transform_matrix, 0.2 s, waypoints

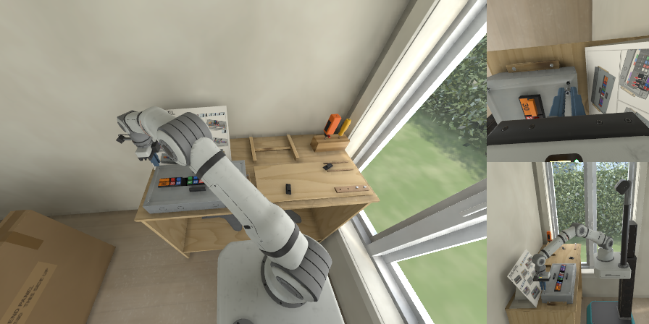R 533 507 116, -1 -1 -100, 100 0 -1, 10. Base. Head -5 49. Camera 2 144 694, 65 -6 -76, -9 -100 0
matrix: 0.004 1.000 -0.010 0.533 1.000 -0.004 -0.008 0.507 -0.008 -0.010 -1.000 0.116; gripper: 0.010
base: 0.000 0.000 0.000
head: -0.086 0.856

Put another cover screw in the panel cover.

matrix: 0.000 1.000 -0.003 0.533 1.000 0.000 -0.004 0.509 -0.004 -0.003 -1.000 0.110; gripper: 0.000
base: -0.001 0.000 0.000
head: -0.075 0.857
